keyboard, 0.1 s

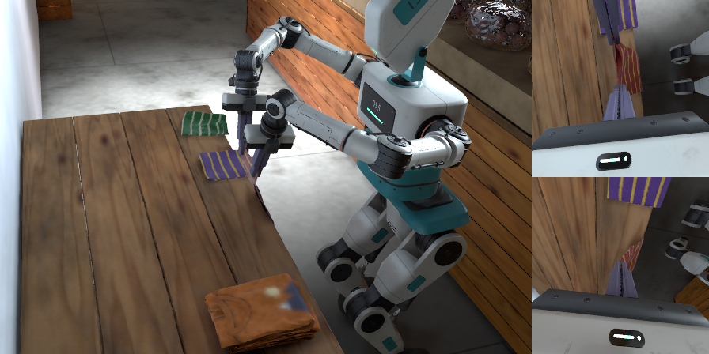R -15 898 1568, 0 94 -34, 94 11 32, 2. L 21 897 1453, -21 94 27, 94 12 31, 3. Base. Camera 1864, 3 53 85, 100 -6 0

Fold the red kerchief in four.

R> a9 f4 s4 x2 L> a9 f4 s2 x2
